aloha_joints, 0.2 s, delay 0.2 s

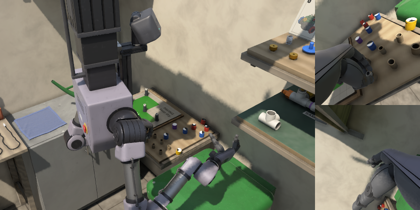R joints -12 26 134 56 -27 82, 479 -197 371, 36 91 21, 93 -32 -19, 96, tips 15 -12 123, 26 105 124, 5 106 125, -16 106 122, -40 102 103. L joints -30 -2 126 -11 -60 16, 306 292 55, 0 0 -100, -96 -26 0, 9, tips 15 -35 124, 22 -60 125, 5 -57 125, -11 -40 61, -27 -38 56. Torso joints 589. Base. Camera -276 -1206 1385, 33 76 -57, 92 -40 0
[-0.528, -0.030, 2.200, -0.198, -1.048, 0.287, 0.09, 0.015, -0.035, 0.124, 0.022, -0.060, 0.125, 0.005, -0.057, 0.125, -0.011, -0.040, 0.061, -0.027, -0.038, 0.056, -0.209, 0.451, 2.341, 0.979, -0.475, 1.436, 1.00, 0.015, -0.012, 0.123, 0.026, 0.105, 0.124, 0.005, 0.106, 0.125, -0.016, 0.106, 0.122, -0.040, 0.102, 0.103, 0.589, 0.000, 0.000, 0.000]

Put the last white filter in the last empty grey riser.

[-0.517, -0.007, 2.290, -0.183, -1.152, 0.291, 0.00, 0.015, -0.041, 0.122, 0.022, -0.057, 0.124, 0.005, -0.054, 0.124, -0.011, -0.041, 0.057, -0.027, -0.038, 0.053, -0.209, 0.449, 2.341, 0.979, -0.476, 1.435, 1.00, 0.015, -0.012, 0.123, 0.026, 0.105, 0.124, 0.005, 0.106, 0.125, -0.016, 0.106, 0.122, -0.040, 0.102, 0.103, 0.589, 0.000, 0.000, 0.000]
